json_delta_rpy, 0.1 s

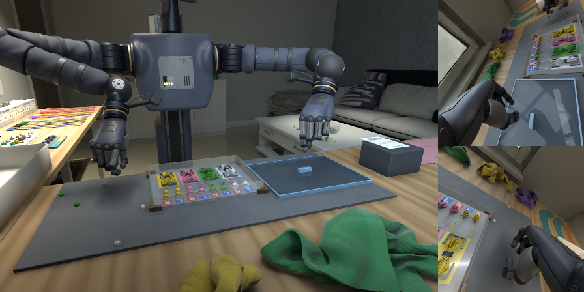R 441 -207 58, 0 0 -100, 96 -27 0, 12, tips 17 28 106, 17 66 108, 6 43 74, -10 40 66, -21 39 60. L 528 276 105, 0 -1 -100, -64 77 0, 7, tips 15 -31 125, 16 -63 126, 6 -43 74, -10 -40 66, -21 -39 59. Base. Camera 1110 -146 324, -91 28 -30, 29 96 -2

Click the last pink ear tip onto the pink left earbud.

{"right": {"position": {"x": -14.3, "y": -16.1, "z": -2.0}, "rotation": {"roll": 0.1, "pitch": -0.3, "yaw": 5.0}, "grip": 0.13}}
